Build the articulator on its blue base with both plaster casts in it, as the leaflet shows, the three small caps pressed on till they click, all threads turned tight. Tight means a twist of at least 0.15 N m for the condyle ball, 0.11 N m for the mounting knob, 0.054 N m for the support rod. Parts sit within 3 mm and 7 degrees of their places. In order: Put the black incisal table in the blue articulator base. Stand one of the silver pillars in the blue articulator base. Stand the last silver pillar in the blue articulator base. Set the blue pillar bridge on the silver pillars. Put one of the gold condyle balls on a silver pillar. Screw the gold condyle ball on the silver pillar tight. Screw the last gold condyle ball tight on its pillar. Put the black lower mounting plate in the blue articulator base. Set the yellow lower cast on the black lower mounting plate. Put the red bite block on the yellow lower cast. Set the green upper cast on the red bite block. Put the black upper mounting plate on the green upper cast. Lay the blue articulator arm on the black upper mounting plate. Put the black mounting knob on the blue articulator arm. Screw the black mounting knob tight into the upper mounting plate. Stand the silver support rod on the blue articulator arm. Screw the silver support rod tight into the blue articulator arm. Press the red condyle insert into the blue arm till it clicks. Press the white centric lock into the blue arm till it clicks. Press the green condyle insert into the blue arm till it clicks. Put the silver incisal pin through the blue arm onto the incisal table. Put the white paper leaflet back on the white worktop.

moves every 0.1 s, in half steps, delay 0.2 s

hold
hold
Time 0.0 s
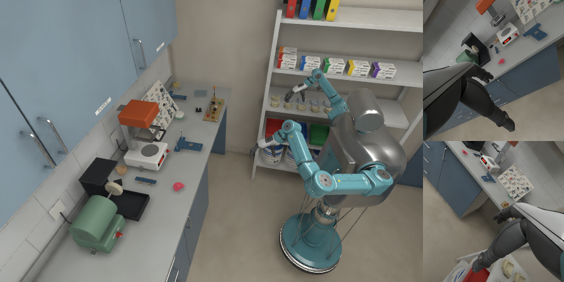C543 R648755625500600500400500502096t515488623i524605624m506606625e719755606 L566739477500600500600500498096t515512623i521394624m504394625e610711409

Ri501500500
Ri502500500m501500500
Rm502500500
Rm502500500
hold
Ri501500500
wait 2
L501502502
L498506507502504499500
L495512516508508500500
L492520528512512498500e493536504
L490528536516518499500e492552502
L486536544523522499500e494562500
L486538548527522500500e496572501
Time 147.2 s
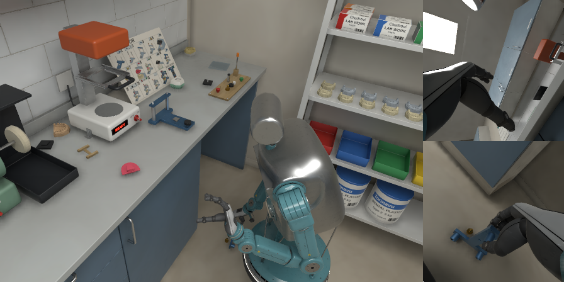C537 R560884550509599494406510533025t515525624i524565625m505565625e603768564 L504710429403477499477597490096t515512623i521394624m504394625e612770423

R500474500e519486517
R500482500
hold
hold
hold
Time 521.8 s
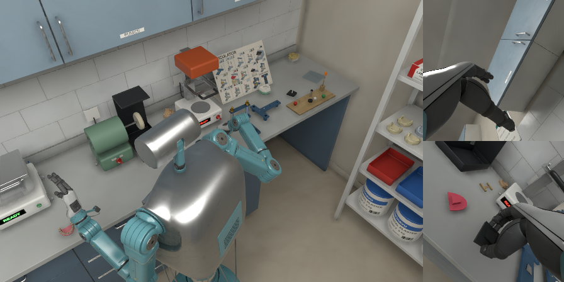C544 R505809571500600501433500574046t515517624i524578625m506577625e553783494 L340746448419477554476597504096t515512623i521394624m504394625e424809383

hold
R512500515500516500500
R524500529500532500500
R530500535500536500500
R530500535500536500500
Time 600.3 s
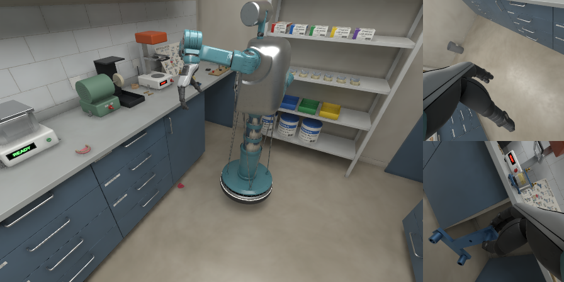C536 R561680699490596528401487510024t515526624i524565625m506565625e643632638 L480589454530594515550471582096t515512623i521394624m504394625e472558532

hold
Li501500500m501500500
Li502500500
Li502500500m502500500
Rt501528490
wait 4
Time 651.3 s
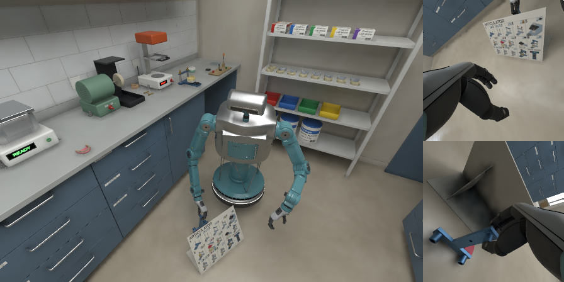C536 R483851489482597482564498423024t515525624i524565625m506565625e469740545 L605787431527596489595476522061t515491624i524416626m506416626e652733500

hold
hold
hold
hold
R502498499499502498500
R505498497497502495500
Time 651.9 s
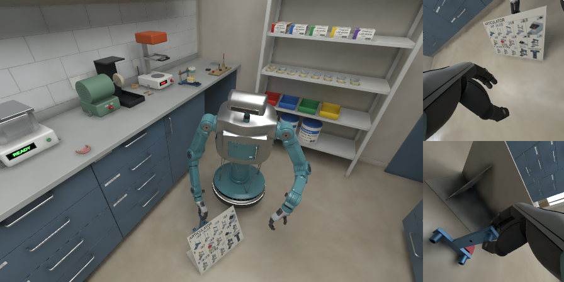C536 R483851489482597482564498423024t515525624i524565625m506565625e469740545 L605787432527596488594476522061t515491624i524416626m506416626e651733500

R505500497494502494500
R505500492492500495500
R506500491492500495500
R509498487492500495500
R509500487492500495500
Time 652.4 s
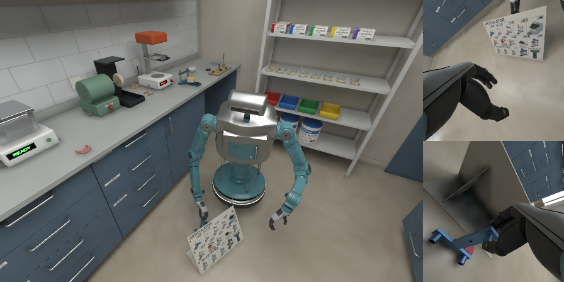C536 R484851487486596477563491423024t515525624i524565625m506565625e471741544 L605787431527596488594476522061t515491624i524416626m506416626e651733500

R509500487494500494500
R510500486494500494500
R510500486
R512500485
R512500485
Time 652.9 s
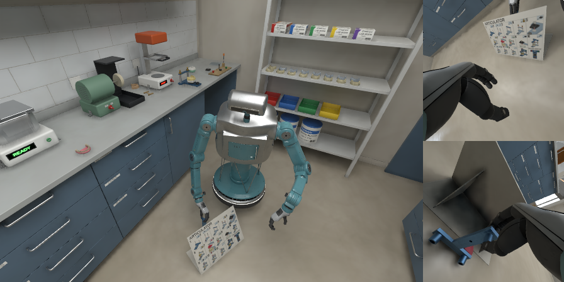C536 R487851484490596472562484424024t514525624i524565625m506565625e474742539 L605787431527596488594476522061t515491624i524416626m506416626e651733500

R512498485499500498500
R510496486
R506494491
R504492495
R502490496
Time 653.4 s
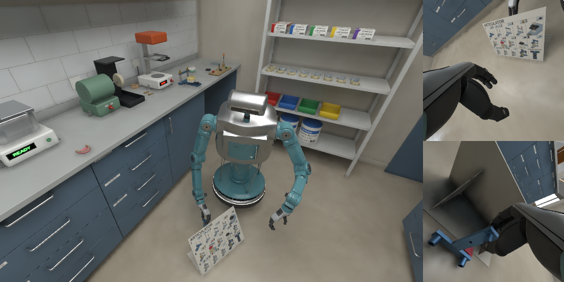C536 R490850481490596472562484423024t514526624i524565625m506565625e476742538 L605787431527596488595476522061t515491624i524416626m506416626e651733500

R501488497
R502488499
R503488501
R501488497
R501488497
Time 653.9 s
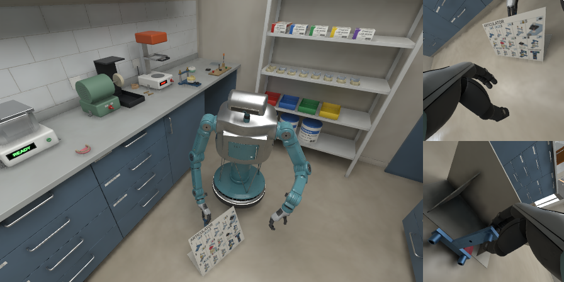C536 R491848480491596472562484423024t514526624i524565625m506565625e473741541 L605787431527596488595476522061t515491624i524416626m506416626e651733500

R503490498
R504492495
R503494493
R503498493
R505502492
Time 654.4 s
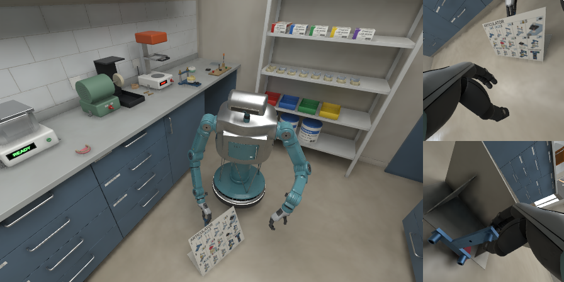C536 R491846479491596472562484423024t514526624i524565625m506565625e471741543 L605787431527596488595476522061t515491624i524416626m506416626e651733500

R507504493
R506502494
R503500498
Rt504529490
hold
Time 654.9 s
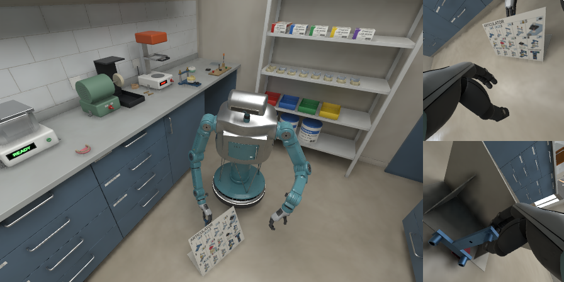C536 R492846477491596472562484423024t514526624i524565625m506565625e473741541 L605787431527596488595476522061t515491624i524416626m506416626e651733500

hold
R496496500498498497500
R491492501497498492500
R489492505
R489494512
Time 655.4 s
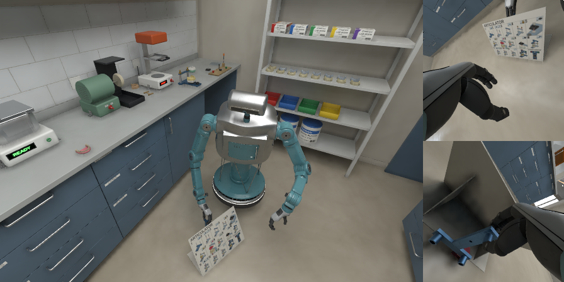C536 R492845477493596471562481424024t515526624i524565625m506565625e471741541 L605787431527596488595476522061t515491624i524416626m506416626e651733500

R486500519
R482504521
R484512520
R490518514
R494520506
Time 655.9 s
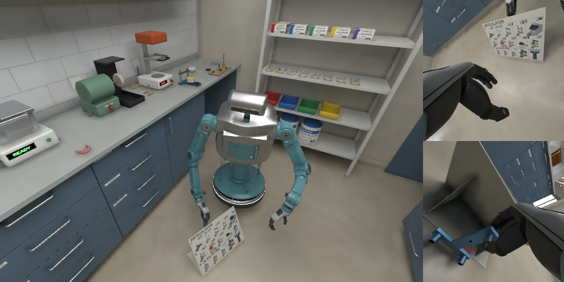C536 R488846482494596471562481424024t515526624i524565625m506565625e470740543 L605787431527596488595476522061t515491624i524416626m506416626e651733500

R498516501
R502510496
R507506493
R510502489
R512500485
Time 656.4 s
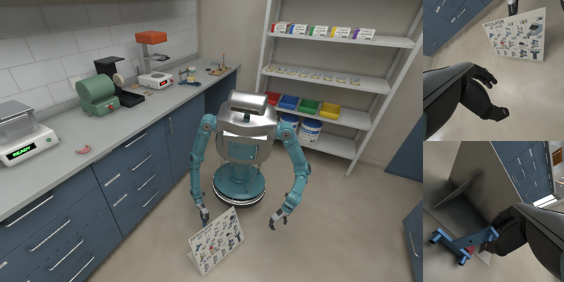C536 R488850482494596471562481424024t515526624i524565625m506565625e474742537 L605787431527596488594476522061t515491624i524416626m506416626e651733500

R511500484
R511500484
R514498484
R514498484
R514498484
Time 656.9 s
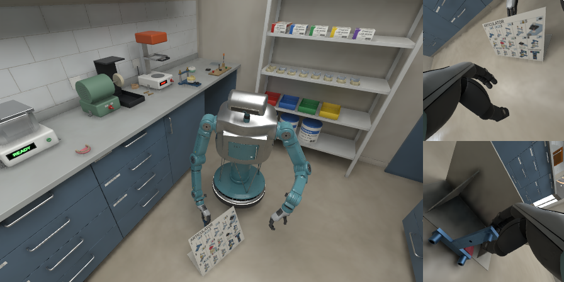C536 R491850478494596471562481424024t515526624i524565625m506565625e476742534 L605787431527596488594476522061t515491624i524416626m506416626e651733500

R512498485
R512498485
R512498485
R510498486
R508500490
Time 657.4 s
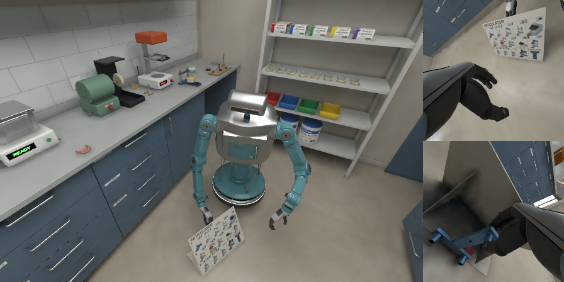C536 R495850474494596471562481424024t515526624i524565625m506565625e478743532 L605787431527596488594476522061t515491624i524416626m506416626e651733500

R506500494
R504500495
hold
hold
R500498500
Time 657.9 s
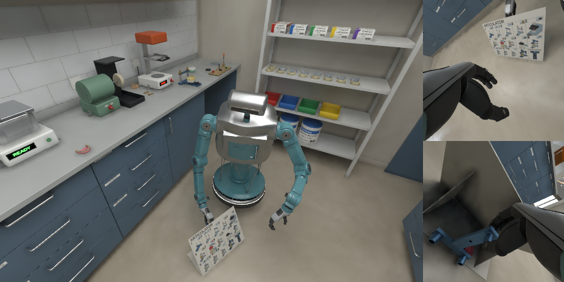C536 R496850472494596471562481424024t515526624i524565625m506565625e480743530 L605787431527596488595476522061t515491624i524416626m506416626e651733500

hold
hold
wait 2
R498500501
hold
R499498498
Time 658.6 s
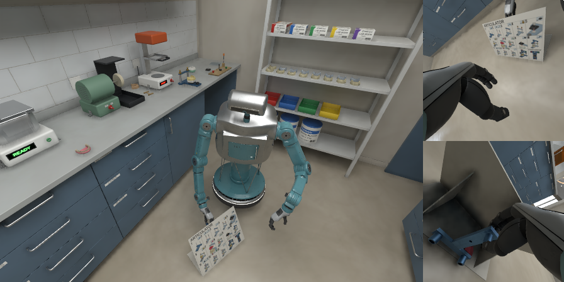C536 R496850472494596471562481424024t515526624i524565625m506565625e480743530 L605787431527596488595476522061t515491624i524416626m506416626e651733500

R499498498
hold
hold
R490498514 L498502501
R479496527 L494504502502500499500
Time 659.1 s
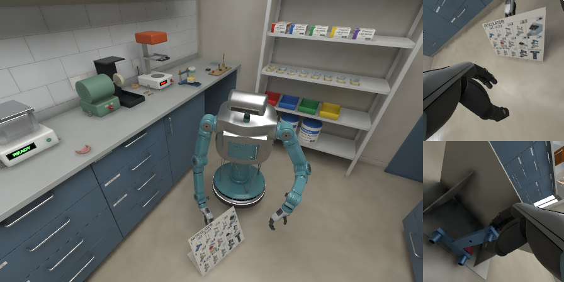C536 R496850472494596471562481424024t515526624i524565625m506565625e479743530 L605787431527596488595476522061t515491624i524416626m506416626e651733500

R467490542500506500500 L488506503503500498500
R465480546498510501500 L482510502505500497500
R462474548499516503500 L476514503507500496500
R465468546501520502500 L470518505508498495500
R465464546501520502500 L467520507508498495500
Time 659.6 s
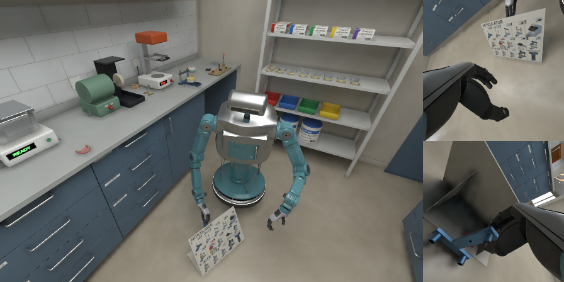C536 R487846482491595471557481420024t515526624i524565625m506565625e472741545 L601789432529595492594473521061t515491624i524416626m506416626e648734498

R466460543500520500500 L465522508508500495500
R467460542500520500500 L465520505510500494500
R467458542501520502500 L465520505510498494500
R467458542499520503500 L467520507508498495500
R469458541499522503500 L468520506508500495500
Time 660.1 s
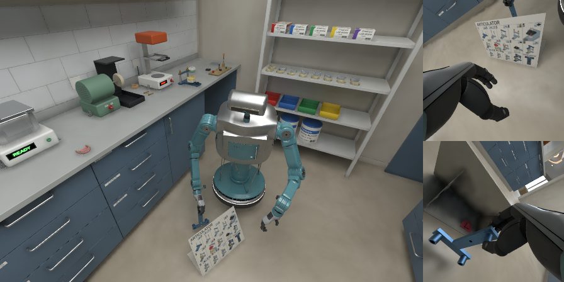C536 R478836494485596475541483410024t515526624i524565625m506565625e469734566 L592795434534594501592466520061t515491624i524416626m506416626e639737493

R469458541501522502500 L473516505507500496500
R469458541501520502500 L479512504505500497500
R469460541501520502500 L486508504
R469460541501522502500 L493506500502500499500
R467458542500522500500
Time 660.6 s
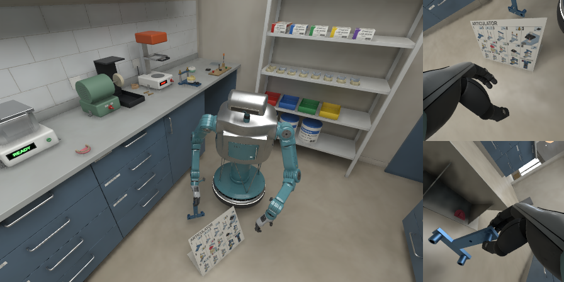C536 R468824505479596480523485404024t515526624i524565625m506565625e474726583 L585799435538592507591462518061t515491624i524416626m506416626e632738490

R468458539500520500500 L498500501
R472464534501518502500
R479472527501514502500
R489484516
hold
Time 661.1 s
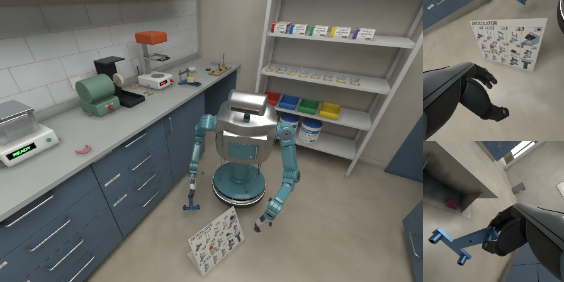C536 R460815515476596485506486401024t515526624i524565625m506565625e479718593 L585799435538592507591461517061t515491624i524416626m506416626e631738490

hold
R500500500
hold
B499501495
B498504487
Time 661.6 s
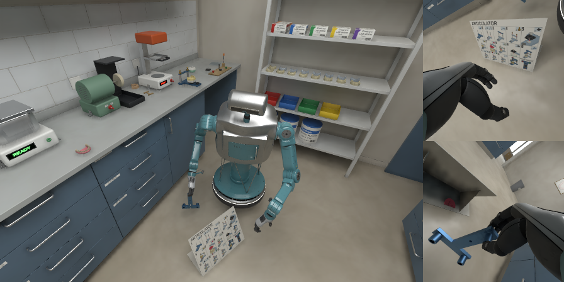C536 R460814516476596485505486401024t515526624i524565625m506565625e480718593 L585799435538592507591461517061t515491624i524416626m506416626e631738490

B498509478
B498512469
B497515460
L500500500 B496518452
B496521446
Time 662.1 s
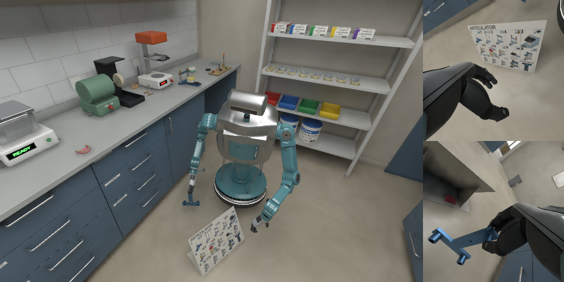C536 R460814526474596487495486401024t515526624i524565625m506565625e487718602 L577799434539592503592461508061t515491624i524416626m506416626e628738483

B496523440
B495525434
B495527429
R500498500501502502500 B495529426
B495529423
